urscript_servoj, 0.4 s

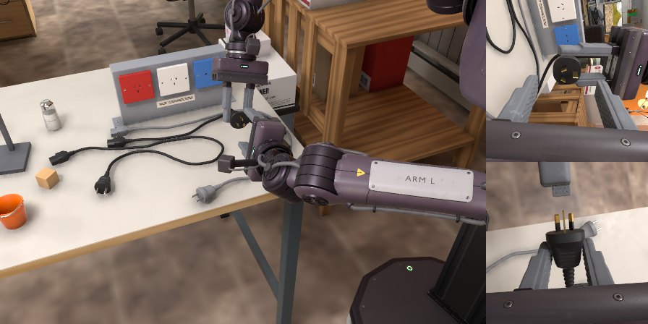R joints 63 89 -63 107 -63 14 -146, 482 -372 186, 35 37 -86, 93 -28 25, 32. L joints 66 -6 -76 49 -38 36 -63, 497 -304 202, -23 -95 -21, -30 -13 95, 62. Torso joints 736. Camera 892 320 744, -40 -65 -65, -85 53 -1
servoj([1.1013, 1.5527, -1.1006, 1.8596, -1.0974, 0.2467, -2.5448]) # right
rq_move(180) # right
servoj([1.1542, -0.1118, -1.3332, 0.8557, -0.6638, 0.6241, -1.1072]) # left
rq_move(112) # left
set_torso([0.736])

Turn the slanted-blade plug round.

servoj([1.1019, 1.5524, -1.0999, 1.8604, -1.0995, 0.2461, -2.5440]) # right
rq_move(255) # right
servoj([1.1618, -0.2545, -1.3670, 0.6838, -0.6230, 0.6613, -1.0885]) # left
rq_move(136) # left
